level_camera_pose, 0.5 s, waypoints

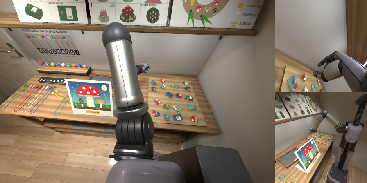R 69 482 588, 41 85 33, 52 -51 68, 8, tips 12 24 105, 13 54 105, 5 36 62, -9 34 55. Base. Head -85 52. Camera 682, 0 79 61, 100 0 0
R517620397541585533552449568008t500500500i500500500m500500500r500500500 B500500500 E500500

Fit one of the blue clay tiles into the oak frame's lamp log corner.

R540644395507590543546459579008
